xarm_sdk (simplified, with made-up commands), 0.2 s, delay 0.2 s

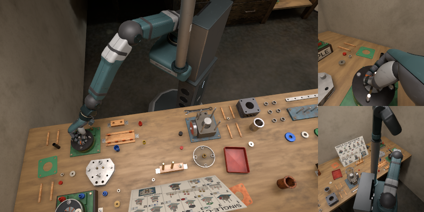R 149 752 75, -38 38 -84, 71 70 -1, 0, tips 16 38 124, 16 55 125, 7 45 63. Base. Camera -372 771 1014, 30 -39 -87, -81 -59 -1
arm.set_servo_cartesian([148.8, 752.2, 74.6, -179.5, -32.7, 134.5])
arm.set_gripper_position(0)
arm.move_thumb(16.1, 37.8, 124.0)
arm.move_index(16.2, 55.2, 125.5)
arm.move_middle(6.5, 44.8, 63.0)
base.move(0.0, 0.0, 0.0)

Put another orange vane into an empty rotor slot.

arm.set_servo_cartesian([148.3, 751.9, 72.6, -179.5, -32.5, 134.3])
arm.set_gripper_position(34)
arm.move_thumb(15.5, 32.9, 123.7)
arm.move_index(15.5, 59.8, 125.0)
arm.move_middle(6.5, 44.9, 63.0)
